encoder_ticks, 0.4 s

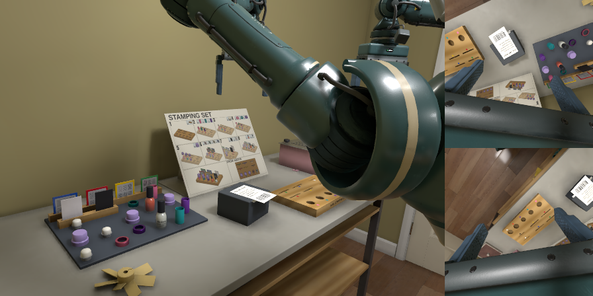R joints 132 23 -101 89 -52 97 -115, 411 -69 379, 0 0 -100, 0 100 0, 110. L joints 142 42 -125 85 -54 97 -146, 463 272 370, 0 0 -100, 0 100 0, 110. Torso joints 372. Base. Camera -307 464 414, 95 -18 -24, -17 -98 5
3547,2307,899,3065,1457,3148,740,110,3663,2525,623,3020,1430,3151,385,110,372,0,0,2048

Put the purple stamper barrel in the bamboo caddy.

3546,2306,898,3064,1457,3148,740,110,3663,2526,623,3019,1429,3151,385,110,372,14,8,2014
